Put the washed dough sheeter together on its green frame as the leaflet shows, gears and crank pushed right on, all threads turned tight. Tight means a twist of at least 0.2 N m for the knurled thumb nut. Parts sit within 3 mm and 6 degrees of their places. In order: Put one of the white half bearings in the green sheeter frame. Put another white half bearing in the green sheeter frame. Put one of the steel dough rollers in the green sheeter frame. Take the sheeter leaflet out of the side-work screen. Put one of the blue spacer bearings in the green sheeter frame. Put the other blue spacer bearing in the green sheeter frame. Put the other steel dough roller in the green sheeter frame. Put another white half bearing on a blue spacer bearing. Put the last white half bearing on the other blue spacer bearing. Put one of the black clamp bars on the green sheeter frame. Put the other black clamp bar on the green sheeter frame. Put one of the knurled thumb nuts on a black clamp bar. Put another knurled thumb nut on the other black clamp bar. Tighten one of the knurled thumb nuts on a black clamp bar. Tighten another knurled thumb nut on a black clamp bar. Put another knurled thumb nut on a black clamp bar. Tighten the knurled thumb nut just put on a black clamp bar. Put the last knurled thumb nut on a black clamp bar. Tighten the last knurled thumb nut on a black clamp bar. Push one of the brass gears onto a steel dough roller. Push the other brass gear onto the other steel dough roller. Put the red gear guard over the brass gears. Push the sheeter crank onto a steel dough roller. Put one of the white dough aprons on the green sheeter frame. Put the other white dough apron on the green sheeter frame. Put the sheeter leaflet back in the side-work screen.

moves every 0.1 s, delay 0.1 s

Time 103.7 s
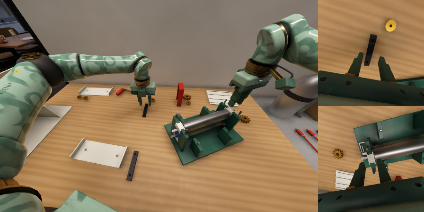C545 R577571327499600499406498465029e614531266 L486601354500600500600500494038e423536321 E519545

L499518499
L500516499
L500512499
L500507499
hold
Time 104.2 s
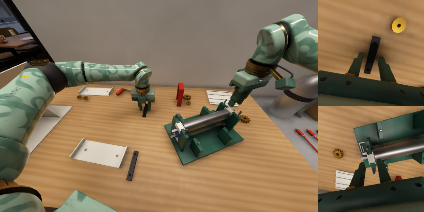C545 R577571327499600499406498465029e614530266 L485610354499600500600501494038e423541321 E519545

hold
L499499500500500500475
hold
hold
hold
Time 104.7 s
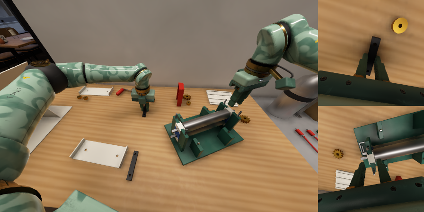C545 R577571327499600499406498465029e614531266 L485611354499600500600501494017e423541321 E519545

L500499499500500500495
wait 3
L500492500
L500482500
L501469499
L503459496500499500500
L508457489500497500500
